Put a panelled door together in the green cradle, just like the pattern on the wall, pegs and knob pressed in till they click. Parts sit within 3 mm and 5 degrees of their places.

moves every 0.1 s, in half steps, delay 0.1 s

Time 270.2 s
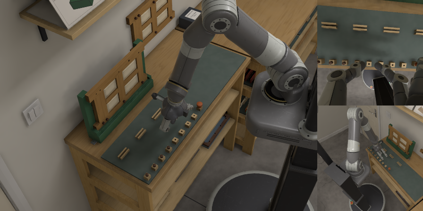C549 R493846523493599508555497583023t500475676i530625657m500522678r470624657e532686502

R484538447476502474500
R489546463480502478500
R494546475485500485500
R495538486489500489500
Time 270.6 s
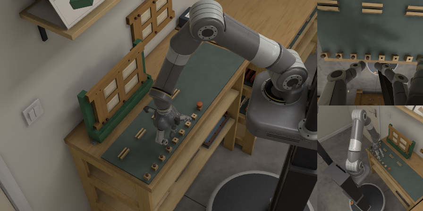C549 R491854514508600495556499583023t500475676i530625657m500522678r470624657e525694505

R496526494
R498516502
hold
hold
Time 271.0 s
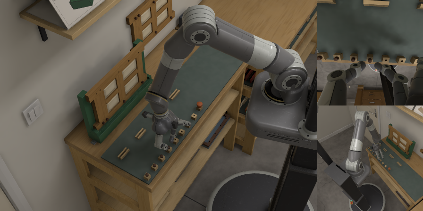C549 R490859513512599492556500583023t500475676i530625657m500522678r470624657e519700508

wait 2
R500504500
R500510500
R500516500
R500520500
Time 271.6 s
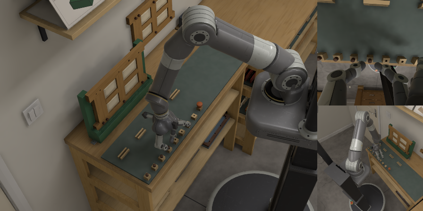C549 R490861513511599492556500583023t500475676i530625657m500522678r470624657e518701508

R500520500
R500516500
R500510500
R500506500
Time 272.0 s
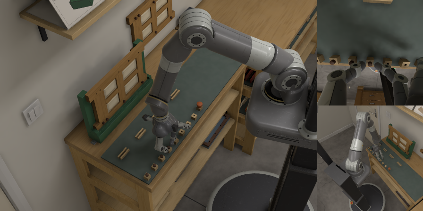C549 R490865513512599492556500583023t500475676i530625657m500522678r470624657e516704509

hold
hold
Rt500504500m500496500
Rt500505500m500495500
Rm500495500
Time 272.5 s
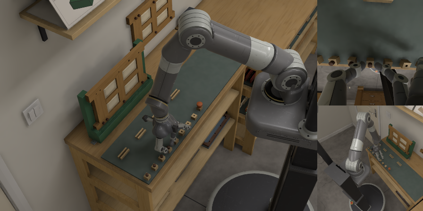C549 R490865513511599492556500583020t500477676i530625657m500521678r470624657e516704509

Rt500505500m500495500
Rt500505500m500499500
Rt500501500m500498499
Rt500504498i500497502m500491496r500497502
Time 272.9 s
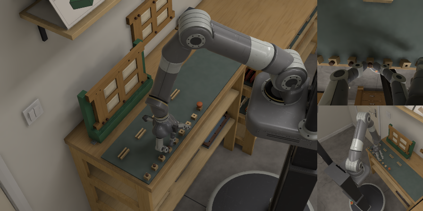C549 R490865513511599492556500583014t500481676i530625657m500518679r470624657e516704509

Ri500495505r500494505
Rt500504498i500493506r500494505
R500498500i500493506m500494499
R500496500i500495504r500495504
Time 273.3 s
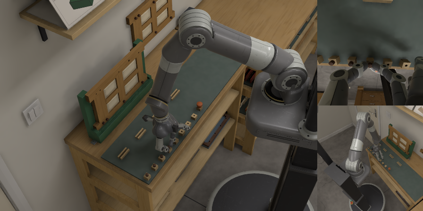C549 R490865513511599492556500583009t500482675i530618663m500515677r470618662e516704509

R500490500t500504499i500497502r500495504
R500484500i500497502m500493498r500494505
R500482500t500506498i500496503m500491497r500493505
R500480500500500502500i500494504m500490496r500494504
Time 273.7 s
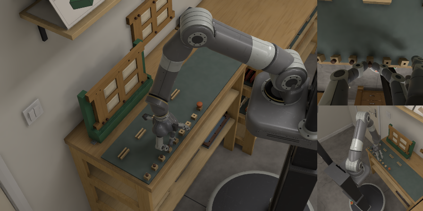C549 R490862513511599492556500583009t500482675i530614666m500514678r470612667e518702508

R500472500502500506500t500507498i500494504m500489496
R500460500503500512500t500508497i500495503m500488495r500495503
R498446502506500521500t500509497i500495503m500487495r500494503
R498440502508498527500t500510496i500494503m500486494r500494504
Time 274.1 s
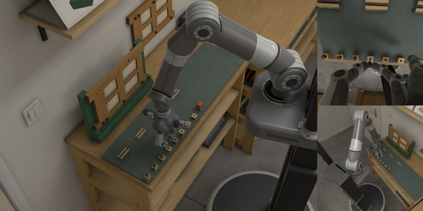C549 R490853514502600494556504583008t500483675i530607670m500514677r470606671e525693508

R496438502510498531500i500494504m500485494r500493504
R490438505509498533500t500510496i500493504m500484494r500493503
R483438507511496533500i500494503r500496502
R479440510513496533500i500497501r500496502
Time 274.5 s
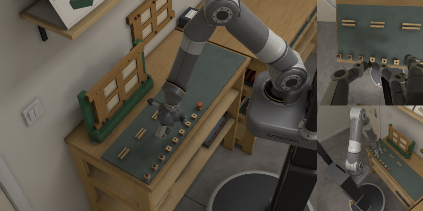C549 R487840515477597501552511585007t500483675i530599675m500514678r470598675e538680510

R473444510515494533500i500497501
R469448512515494533500i500497501r500497501
R463450515518496531500
R458454519520496530500
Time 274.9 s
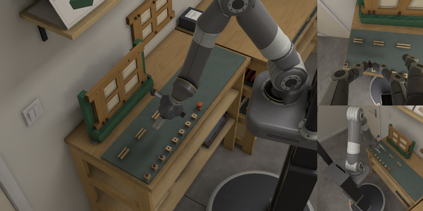C549 R479827518454588511545513588007t500483675i530596676m500514678r470595676e547674510

R454458518522496530500
R450464520522498528500
R446468522524500528500
R446472522526500528500e473520462
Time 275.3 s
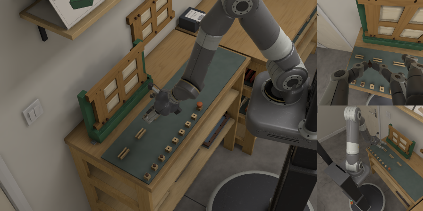C549 R468818522436573523541507591007t500483675i530595676m500514678r470595676e546675506

R446476524528502526500e465528457
R442478524528504524500
R440484525528508524500
R442488526528508524500
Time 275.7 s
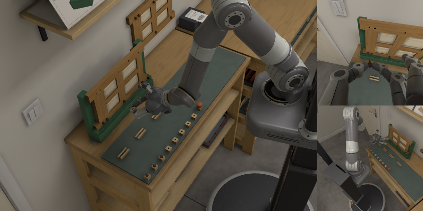C549 R455813528425554538543497590007t500483675i530595676m500514678r470595676e538682497

R444492528530510522500
R444494528528512522500
R442496529528512522500
R443498530526512522500
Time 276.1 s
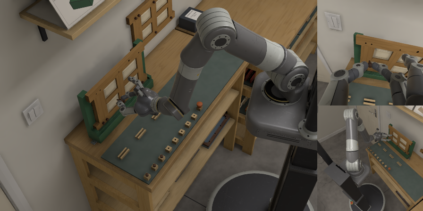C549 R443810534421532553551485585007t500483675i530595676m500514678r470595676e527695488

R447502530523512520500
R454502526517510517500
R462502523511508513500
R473502518508504507500
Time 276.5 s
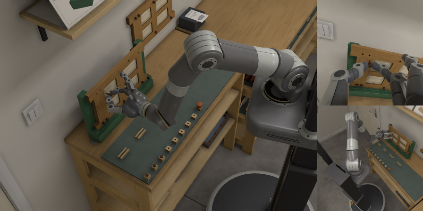C549 R432810540423515561559482579007t500483675i530595676m500514678r470595676e519708483

R483502513504502502500
R489500509
hold
hold
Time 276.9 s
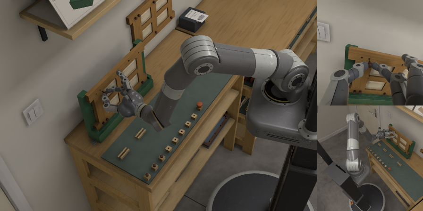C549 R429810542423513562560481578007t500483675i530595676m500514678r470595676e518710484

R500500500
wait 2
R498500502
R496498504
R494498506
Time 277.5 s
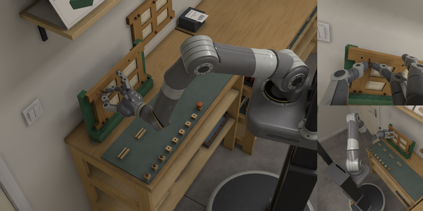C549 R429810542423513562560481578007t500483675i530595676m500514678r470595676e518710484

R492498505
R492500505
R494500506
R496500504
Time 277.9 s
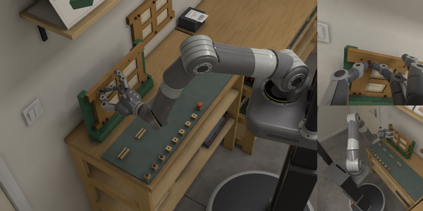C549 R427810544423513562560481578007t500483675i530595676m500514678r470595676e517710485

R496500504
hold
hold
hold
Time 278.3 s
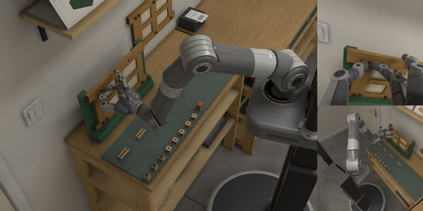C549 R427810544423513562560481578007t500483675i530595676m500514678r470595676e517711485

R498498502
R496500504t500508497m500488495
R496500504t500503499m500496498
Rt500499500m500501500
Rt500498500m500502500
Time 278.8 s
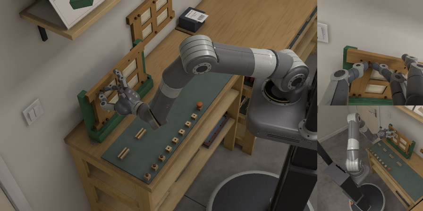C549 R426810544423513562560481578008t500483675i530595676m500515678r470595676e517711485

Rt500498500
R498500502
R502500498t500499500
R515500489
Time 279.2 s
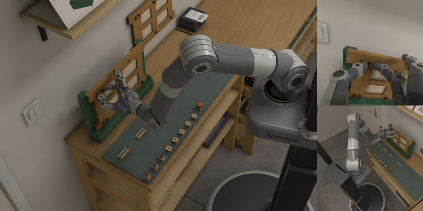C549 R426810544423513562560481578012t500481675i530595676m500516678r470595676e517711486

R525500482
R519500487t500501500
R506500496t500500501i500514493m500501500r500514493
Ri500520489r500520489
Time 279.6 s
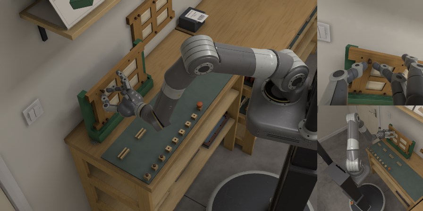C549 R430810542423513562560481578012t500481675i530595676m500516678r470595676e518710484

Rt500503500i500527482m500496500r500527482
Rt500505500
Rt500505500
Rt500505500m500495500
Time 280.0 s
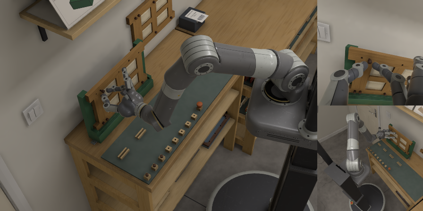C549 R430810542423513562560481578007t500484676i530623659m500514678r470622659e518710484

Rt500505500
Rt500505500m500495500
Rt500501500m500499500
R498500502t500504498i500499501m500494497r500498502
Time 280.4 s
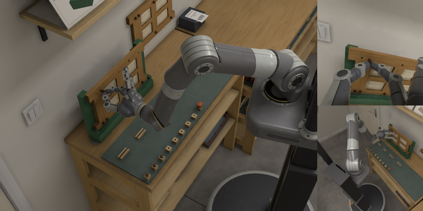C549 R430810542423513562560481578000t500488676i530625657m500510678r470624657e518710484

R496500502t500508496i500495504m500487494r500493506
R492500505t500512495i500492507m500482492
R487498509t500510496i500493506m500485493r500492506
R485498513t500511496i500492506m500483493r500492506
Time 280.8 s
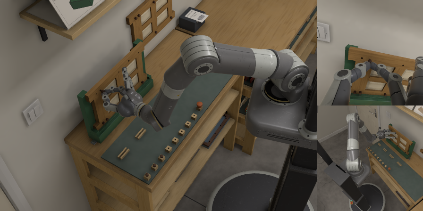C549 R428810542423513562560481578000t500490675i530619662m500508677r470618662e518710484

R483500515i500492506r500492506
R481498513t500507497i500493505m500487495r500492505
R481498515t500503499i500495503m500493498r500493505
Ri500499500r500497502
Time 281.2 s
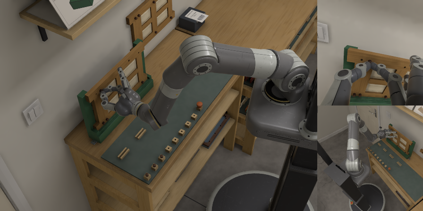C549 R426810544423513562560481578000t500490675i530611668m500508678r470608669e517711485

R487498511i500502499r500500499
Ri500501499r500503497
Ri500500499r500504497
R487498509i500502498m500495498r500503499
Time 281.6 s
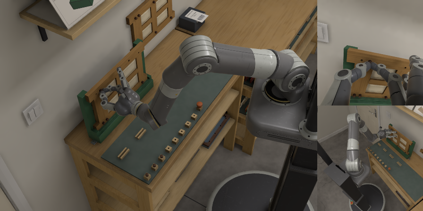C549 R426810544423513562560481578000t500490675i530610668m500508678r470608669e517711486

R494498506t500501500i500503499m500498500r500499501
R502498500t500499500i500500501m500501500r500496502
R517498491498498500500t500498500i500499501m500502500
R532498480494496496500t500493500i500502498m500506500r500504498
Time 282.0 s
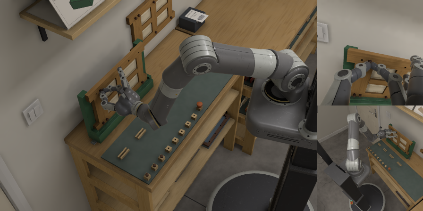C549 R427810544423513562560481578000t500489675i530612667m500510678r470607670e517710485

R545500469489492489500t500487500i500508494m500512500r500511493
R551502466483488487500i500511492r500513491
R551506466477486482500i500509493r500511492
R551508468474484480500i500505496r500508494
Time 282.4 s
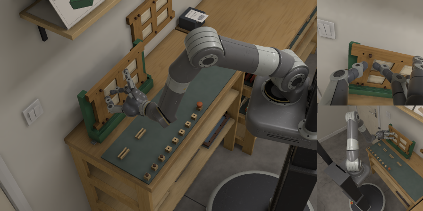C549 R437811537420526555552485584018t500479675i530620661m500520678r470618663e524698488

R549510468472484478500t500498500i500504497r500504496
R549514468472486478500r500502498
R549518468472488478500
R549520466470490476500i500501499
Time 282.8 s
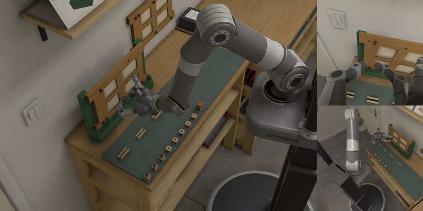C549 R446813530421545541543494590023t500476675i530624658m500522678r470623658e531688495

R549522464470492476500
R547524466470494476500
R547528466470496474500
R545530465472498472500
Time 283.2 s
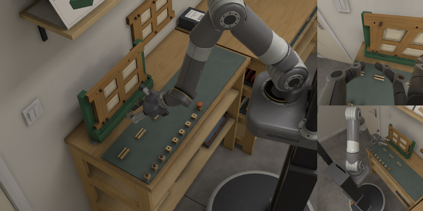C549 R458819521430567522538509592023t500476675i530623658m500522678r470624657e540679505

R545534465474500470500
R543536467474502468500
R541538467477504466500
R537540467481504466500
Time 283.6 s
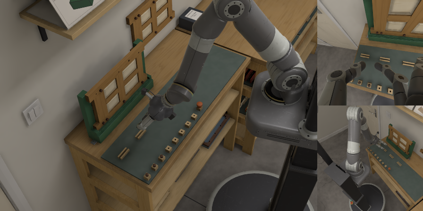C549 R468827514447584509542517589023t500476675i530623658m500522678r470624657e542678509

R535542469483504465500
R532546472485504463500
R528546476487504463500
R526548476489506463500
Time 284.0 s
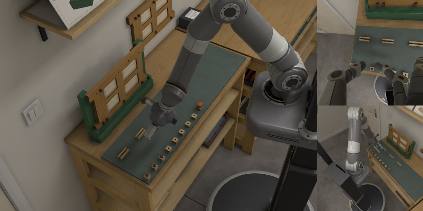C549 R477837507471596500549515586023t500476675i530623658m500522678r470624657e536682506

R522552480491504463500e452544476
R515554483493502463500
R511554491493502467500
R507552492494502471500
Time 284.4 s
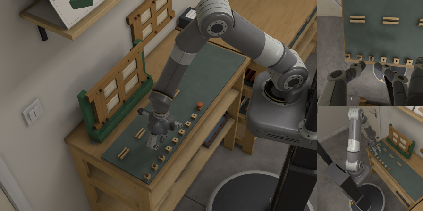C549 R481849503498600494555506583023t500476675i530623658m500522678r470624657e526693501

R504546494496500480500
R502536496499500488500
R502524500
R500514500
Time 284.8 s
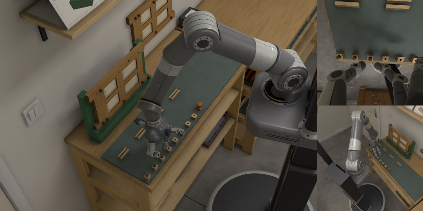C549 R483858502511599492556500583023t500476675i530623658m500522678r470624657e519702500

R500506500498500500500
hold
hold
hold
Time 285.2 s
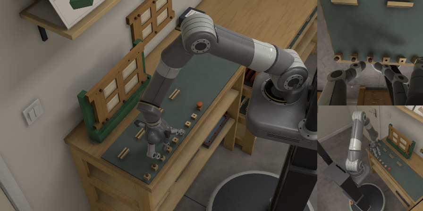C549 R482859502512599492556500583023t500476675i530623658m500522678r470624657e518702500

R502504500
R500510502
R500516502
R500520500
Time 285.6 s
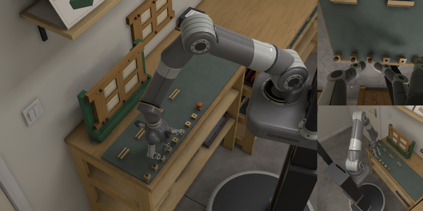C549 R483861502512599492556500583023t500476675i530623658m500522678r470624657e517704501

R502520500
R500516500
R500510500
R500506500
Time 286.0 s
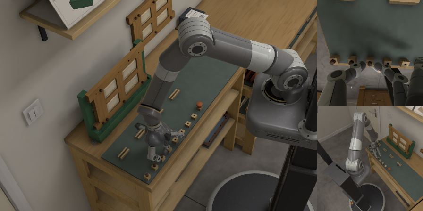C549 R483865502512599492556500583023t500476675i530623658m500522678r470624657e516707501

hold
hold
Rt500503500m500496500
Rt500504500m500495500
Rm500495500
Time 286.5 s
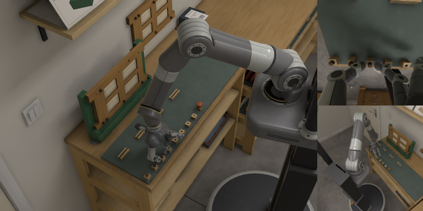C549 R483865502512599492556501583020t500477675i530623658m500521678r470624657e515707501

Rt500504501m500495500
Rt500504501m500495500
Rt500504500m500500499
Rt500503498i500501499m500493497r500499501
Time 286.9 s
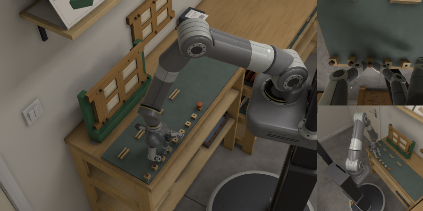C549 R483865502511599492556501583013t500480676i530623658m500517679r470624657e515707501

Rt500504498i500498501m500491497r500495505
Rt500504498i500497503m500491497r500493506
R500498500i500497502
R500496500i500499500m500493498
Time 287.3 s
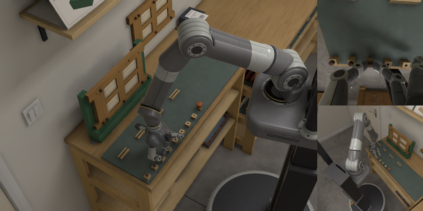C549 R483865502512599492556501583009t500482675i530619662m500515677r470619662e516707501

R500490500t500504499i500499501r500497502
R500484500i500494505m500493498r500496503
R500480500t500506498i500492506m500491497r500495504
R500480500502500502500t500507497i500496503m500490496r500494504
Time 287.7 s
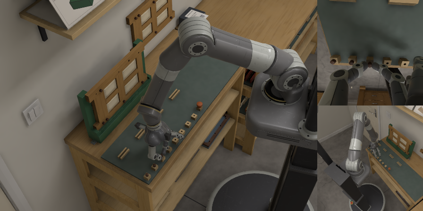C549 R483862502511599492556501583009t500482675i530616665m500514678r470615665e517704501

R500472500502500506500t500508497i500498501m500489496
R500460502501500512500i500497502m500488495r500496503
R498448504504498522500t500509497i500495503m500487495r500494504
R496444504506498529500i500494504m500485494
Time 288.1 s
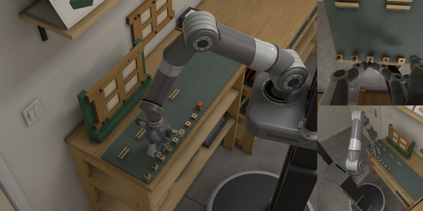C549 R482855502504600493556504583008t500483675i530611668m500514677r470610669e524695501

R492440505505498533500t500510496i500494503m500484494r500496502
R487440509507498535500i500494503m500484493r500497502
R485442513509496535500i500495503r500496502
R481444515511494535500i500493503r500496502
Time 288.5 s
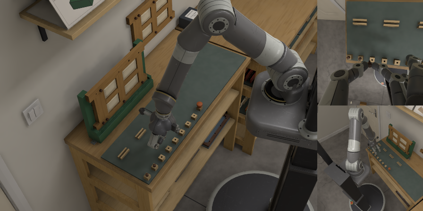C549 R479842504479598498552513585007t500483675i530603672m500513678r470604672e535683505

R475448514513494535500
R469450518513494535500i500496502r500497501
R464452521515494533500i500497501r500497501
R462452523518496531500r500496501e518488479
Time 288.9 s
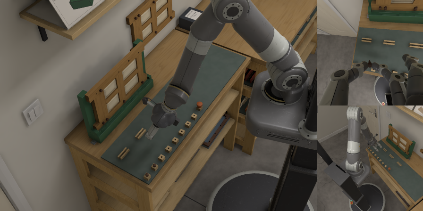C549 R473830508454589505543518588007t500483675i530597675m500513677r470599675e543677508

R460456523522496530500r500496502e511496467
R456460525524498530500e501504468
R454466528526500528500
R449470530526502526500
